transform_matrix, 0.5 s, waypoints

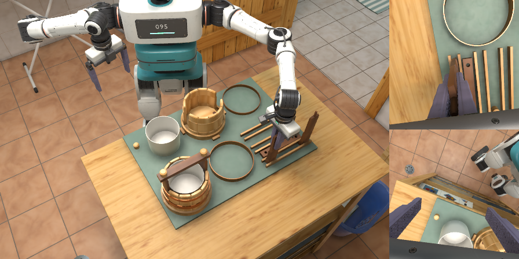R 340 -190 279, 0 0 -100, -69 73 0, 128. L 582 423 147, 1 0 -100, -87 -49 0, 11. Base. Camera 1320 127 1282, -58 -1 -81, 2 100 -2
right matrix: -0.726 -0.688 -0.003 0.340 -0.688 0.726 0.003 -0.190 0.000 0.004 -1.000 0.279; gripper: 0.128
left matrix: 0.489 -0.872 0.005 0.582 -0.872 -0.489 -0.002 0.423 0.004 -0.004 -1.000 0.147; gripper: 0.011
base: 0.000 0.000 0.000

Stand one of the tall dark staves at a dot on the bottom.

left matrix: 0.553 -0.833 -0.005 0.575 -0.833 -0.553 0.002 0.408 -0.004 0.003 -1.000 0.249; gripper: 0.000
